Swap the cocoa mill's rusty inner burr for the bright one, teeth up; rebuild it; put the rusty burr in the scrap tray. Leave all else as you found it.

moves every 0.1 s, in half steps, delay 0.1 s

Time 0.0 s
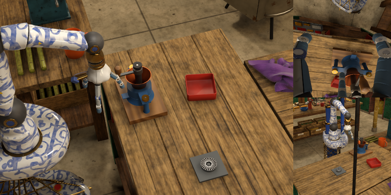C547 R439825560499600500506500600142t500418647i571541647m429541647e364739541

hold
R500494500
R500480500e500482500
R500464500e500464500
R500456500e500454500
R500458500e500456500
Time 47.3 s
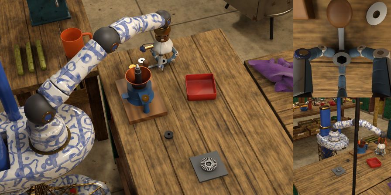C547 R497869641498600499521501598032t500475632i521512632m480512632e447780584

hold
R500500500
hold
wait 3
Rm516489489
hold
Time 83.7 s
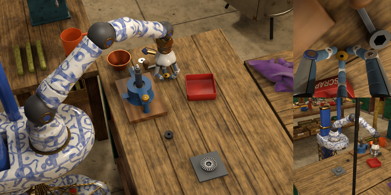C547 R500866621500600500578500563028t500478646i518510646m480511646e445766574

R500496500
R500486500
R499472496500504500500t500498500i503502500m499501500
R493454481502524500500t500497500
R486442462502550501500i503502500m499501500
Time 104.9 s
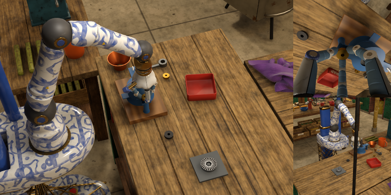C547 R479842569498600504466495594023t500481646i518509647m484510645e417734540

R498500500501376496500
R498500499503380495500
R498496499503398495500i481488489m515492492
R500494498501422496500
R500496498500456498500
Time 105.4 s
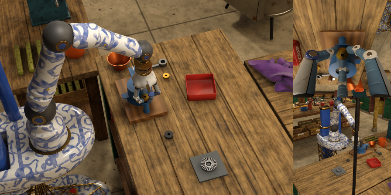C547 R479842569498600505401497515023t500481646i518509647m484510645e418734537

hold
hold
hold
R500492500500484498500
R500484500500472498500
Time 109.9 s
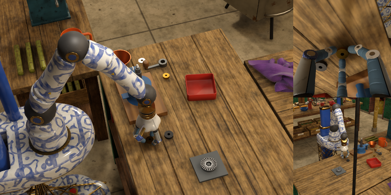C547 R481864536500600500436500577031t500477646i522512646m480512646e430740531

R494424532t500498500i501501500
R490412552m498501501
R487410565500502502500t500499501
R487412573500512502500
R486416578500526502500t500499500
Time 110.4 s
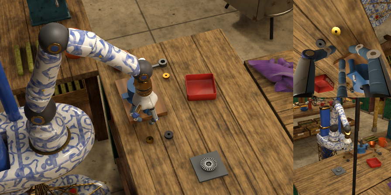C547 R479843547500600500437500578036t500474647i523513646m478513647e416733534

R485420580502540501500
R483422582502552501500
R484426586502564501500
R483432591502570501500
R484440593502566501500
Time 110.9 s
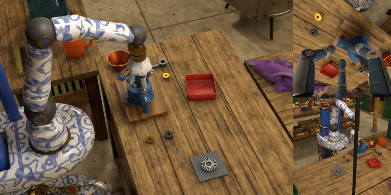C547 R475823569500600500478500597037t500473646i523513646m477513647e406731538

R483454591500556502500
R487480580500540502500
R490506560502526500500
R494524534502516500500
R498528515502510500500
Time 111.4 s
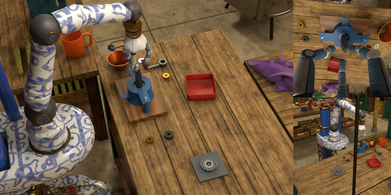C547 R472817589500600500517500599037t500473646i523513646m477513647e408732543

R499518504
R500506500500502500500
hold
hold
R502512500500502502500
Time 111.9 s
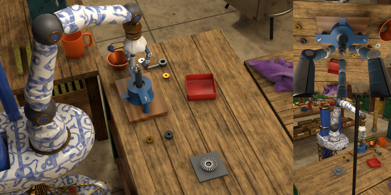C547 R472820590500600500520500598037t500473646i523513646m477513647e410732544

R502526501500504502500
R502538501
R500542500t500502500i498499500m502498500
R500534500t500508500i493496500m507496500
R502522500t500511500i490495500m510494500
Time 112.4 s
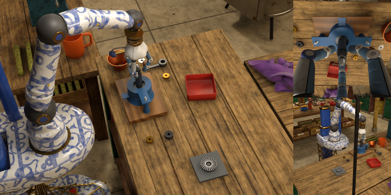C547 R472828590499600500522500598034t500475646i522512646m478512647e413733545

R500512500t500504500i497499500m503499499
Rt500507496i490494495m511494494
Rt500516491i479487486m522487486
Rt500525485i470482477m531482477
Rt500524486i471483478m529483478
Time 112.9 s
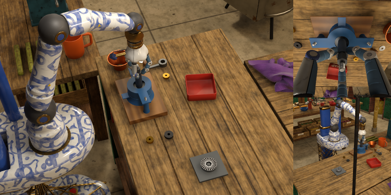C547 R472830590500600500522500598019t500482645i515509645m485508645e414734545

Rm529484479
hold
Rt500523487
hold
R498496500
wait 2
R500482500
R500464498
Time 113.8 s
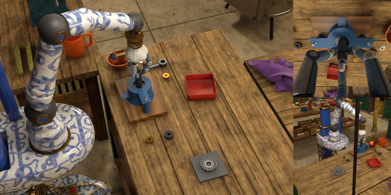C547 R472830590499600500522500598019t500482645i515509645m485508645e414734545

R500440498
R498424499
R498408500
R500406500
R500408498i472482479
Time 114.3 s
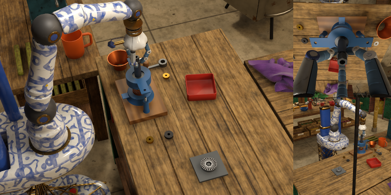C547 R472813590500600500522500598019t500482645i515509645m485508645e409732544

R500414498
R500414498
R501420498
R512434491
R528454481
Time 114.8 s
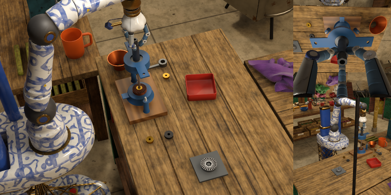C547 R473791590500600500522500598019t500482645i516509645m486508645e406731543

R552480462
R572502449
R583524442
R584540442
R579554445
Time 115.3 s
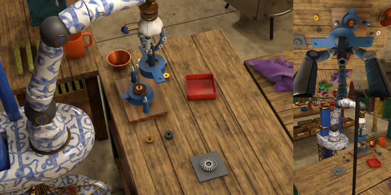C547 R489792579499600501522500598019t500482645i516509645m486508645e415734543

R576562448
R570570452i471482478m527484480
R563578455
R554584462500498498500
R548590468
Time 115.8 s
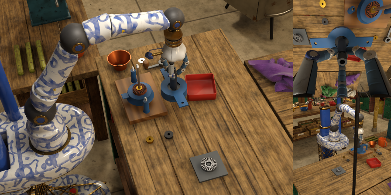C547 R508811565499600500522500598019t500482645i516509645m486508645e430740541

R539598476
R530602480
R517598487
R509592494
R503572497
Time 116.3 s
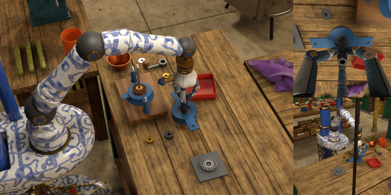C547 R516838560499600500521500598019t500482645i516509645m486508645e441748540

R500548500
R498526500
R496516501
R498506500
hold
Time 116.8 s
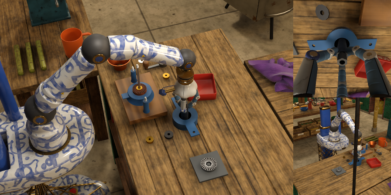C547 R517848560500600500521500598019t500482645i516509645m485508645e445751541

hold
R500496500
hold
hold
hold
R500496500
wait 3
R500500500t500517491i479486486m520488487
Rt500505498i493496497m506496497
Rt500499500i500501500m499500500
Rt500499500i501501500m499501500
Rt500499500i501501500m499501500
Rt500498500i501501500m499501500
Ri501501500m499501500
hold
R498496500i501500500m498501500
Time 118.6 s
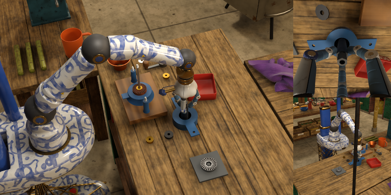C547 R517848560500600500521500598026t500478646i519511646m483510646e445752541

R498488500t500499500i502501500m497501500
R500476500t500498500
R500458500t500498501m498501501
R496444501t500496501i504502501m496502501
R484434510500500498500t500491501i508505501m491505501
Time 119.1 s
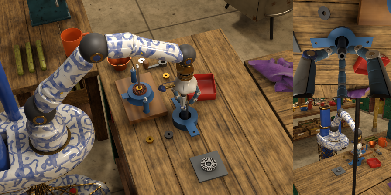C547 R517842560500600501521500598032t500476646i521512646m480512646e444750541

R470430522497500497500t500486500i512507500m487507500
R452422532495500497500t500483500i515509500m485509500
R442418539495500495500t500486500i512507500m488507500
R435420545494500493500t500492500i508505500
R430424548492500494500
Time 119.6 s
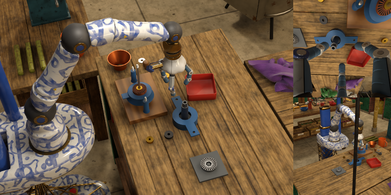C547 R506822567504600497521502598071t500456647i537521647m463521647e431741542

R426430551492500494500
R421440555492502492500
R416454560489502490500
R414474561489500490500
R421504557492500492500
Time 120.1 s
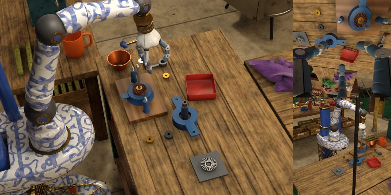C547 R486806582513599489522508597075t500454647i540523647m461522647e412733544

R428536551492500492500
R443568543492500494500
R457588533492500494500
R470602522494500493500
R479610516494500493500
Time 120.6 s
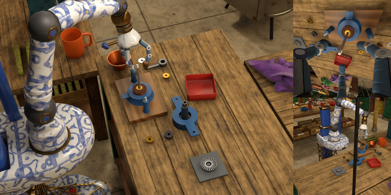C547 R470821593521596481523514596075t500454647i540523647m461522647e406732547

R488610509497500495500
R495604505497500497500
R498590500
R498570500
R498538500
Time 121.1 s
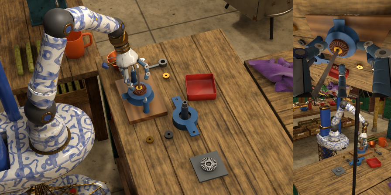C547 R468848594524594477524517596075t500454647i540523647m461522647e415737556

R500512500
hold
hold
hold
hold
R500508498500500498500
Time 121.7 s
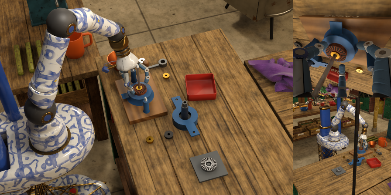C547 R468851594524595478524516596075t500454647i540523647m461522647e417738558

R501516496t500502500i498499500m501499500
R500516498t500505499i494497499m506497499
R500510500t500502500i498499500m502499500
R500506500t500501500m501500500
Rt500506499i493496499m507496499
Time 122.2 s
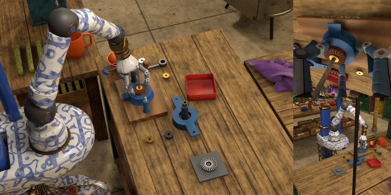C547 R468854594525594478524516596069t500457647i537521646m463521647e418739560

Rt500513497i485491496m515491496
Rt500517496i480488494m521488494
Ri485491495
hold
hold
R501500496500490500500
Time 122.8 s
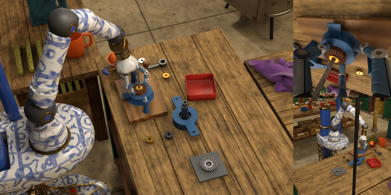C547 R468854594525594478524516596060t500461646i531518645m467520646e418739560

R500500494500482500500
R503500495498494500500i487491496m517487495
R506498499498514500500
R506498500500524500500i488488496
R506498500500522502500m513485494
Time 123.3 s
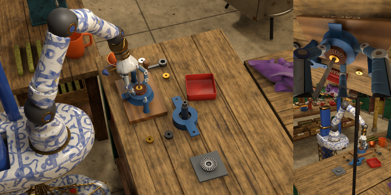C547 R468854594525594478525516596059t500461646i531518646m470521646e418739559

R504498499499506502500i485492495m511484495
R501498496498488500500
R498498492500476498500i484495495m510483495
R500496492500476500500
R503496495498494500500
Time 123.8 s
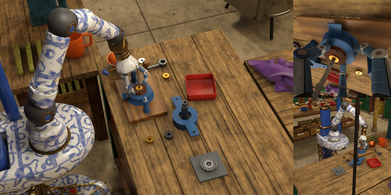C547 R468854594526594479520516597058t500461646i529519645m469521646e418739559

R506496499498514500500i489489495m513483494
R506496500500524500500
R506496500500524500500
R503496497500506498500i486493496m511482494
R502494493500486498500
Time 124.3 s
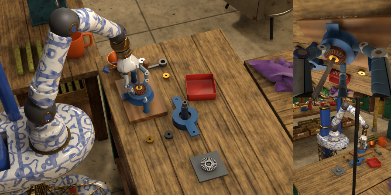C547 R468854594522594476531517594058t500461646i531515645m469521646e419739560

R500494492500476498500i486496496m511481494
R500494492500478500500
R503494495500496500500
R506494499500514498500i490490497
R508494500498524499500
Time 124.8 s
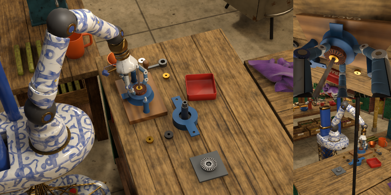C547 R468854594525595479520516597058t500461646i529519645m468520646e418738558

R508494500500522500500
R505494497500506500500
R502494493500488498500t500515496i486496496m512481493
hold
R503494495
